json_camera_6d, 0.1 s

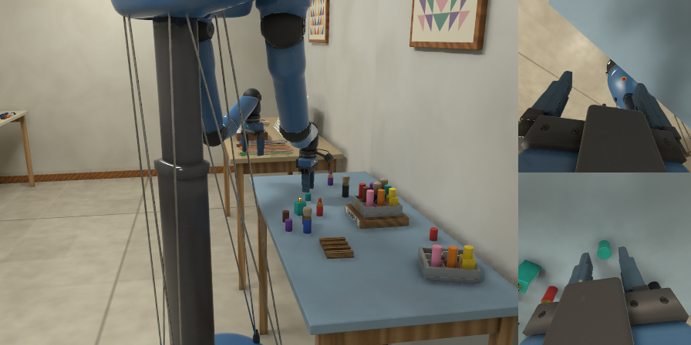R 191 58 1883, 2 96 27, 40 -26 88, 42. L -27 -92 2022, 1 96 27, 62 21 -76, 94. Base. Camera 625, -1 -96 -27
{"right": {"position": [0.191, 0.058, 1.883], "rotation": [-0.915, -0.097, 0.393, 0.404, -0.256, 0.878], "gripper": 0.042}, "left": {"position": [-0.027, -0.092, 2.022], "rotation": [0.785, -0.178, 0.593, 0.619, 0.206, -0.758], "gripper": 0.094}, "base": [0.000, 0.000, 0.000]}

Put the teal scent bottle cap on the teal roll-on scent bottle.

{"right": {"position": [0.191, 0.058, 1.883], "rotation": [-0.914, -0.097, 0.393, 0.405, -0.257, 0.878], "gripper": 0.042}, "left": {"position": [-0.027, -0.092, 2.021], "rotation": [0.785, -0.179, 0.593, 0.619, 0.206, -0.758], "gripper": 0.094}, "base": [0.000, 0.000, 0.000]}
